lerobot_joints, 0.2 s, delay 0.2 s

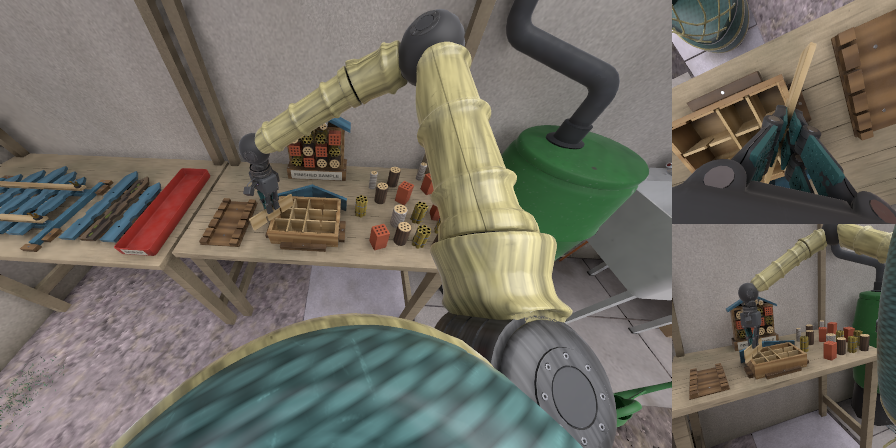R joints 116 26 48 101 -69 -58 -51, 749 -78 154, 0 1 -100, 93 36 0, 5. Torso joints 712. Head -26 49. Camera 120 -34 736, 58 -29 -76, -44 -90 0
{"j1.pos": 115.9, "j2.pos": 25.8, "j3.pos": 48.0, "j4.pos": 100.7, "j5.pos": -68.8, "j6.pos": -57.7, "j7.pos": -51.0, "grip.pos": 5, "t1.pos": 711.5, "pan.pos": -26.1, "tilt.pos": 49.5}

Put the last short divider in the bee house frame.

{"j1.pos": 116.6, "j2.pos": 35.1, "j3.pos": 47.9, "j4.pos": 104.7, "j5.pos": -70.9, "j6.pos": -60.2, "j7.pos": -72.6, "grip.pos": 0, "t1.pos": 711.1, "pan.pos": -26.0, "tilt.pos": 49.5}
